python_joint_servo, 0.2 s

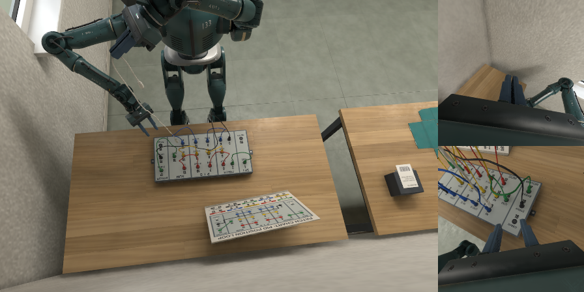R joints 97 77 -122 131 52 -35 35, 415 -225 155, 51 37 -78, 59 -81 0, 38. L joints 136 -6 -78 44 125 -66 -7, 445 -196 716, 32 -79 -52, -94 -34 -6, 3. Torso joints 426. Base. Camera 908 -9 1243, -33 8 -94, 11 99 4
right.servo_j([1.700, 1.337, -2.129, 2.288, 0.906, -0.614, 0.612])
right.gripper.move(0.038)
left.servo_j([2.372, -0.097, -1.362, 0.765, 2.189, -1.150, -0.123])
left.gripper.move(0.003)
torso.move(0.426)
base.move(0.000, 0.000, 0.000)

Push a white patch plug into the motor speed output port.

left.gripper.move(0.006)
